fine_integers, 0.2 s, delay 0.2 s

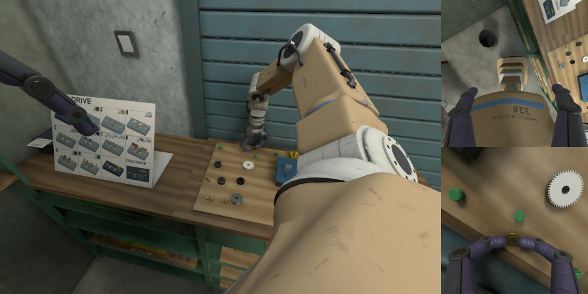R 306 -644 14, 0 0 -100, 52 86 0, 18, tips 0 -21 130, 0 14 131. L 281 -46 437, 0 0 -100, 0 -100 0, 126, tips 0 75 146, 0 -74 147. Base. Head -54 40. Camera 69 -74 542, 44 -62 -65, -81 -58 0
30614,-64433,1392,-8444,-30255,14,1796,0,-2084,13013,0,1371,13066,28050,-4625,43732,-31388,-1,37,12610,0,7456,14601,0,-7403,14656,0,0,0,-9483,7005

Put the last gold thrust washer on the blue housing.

28071,-64125,4389,-7900,-30407,22,298,0,-1766,12878,0,867,12840,28038,-4564,43744,-31393,-1,30,12610,0,7457,14601,0,-7403,14656,5,-6,4,-9472,7005
